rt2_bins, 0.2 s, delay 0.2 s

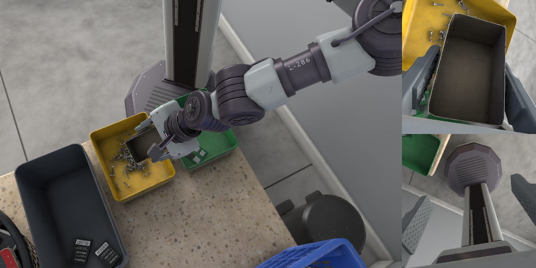R 307 -39 398, 0 0 -100, 0 -100 0, 104. L 492 86 116, 12 -55 -83, -60 -71 38, 71. Camera 727 240 774, -42 -6 -91, -30 95 8

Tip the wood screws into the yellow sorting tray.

0 128 128 128 128 128 128 0 148 143 125 123 102 116 94
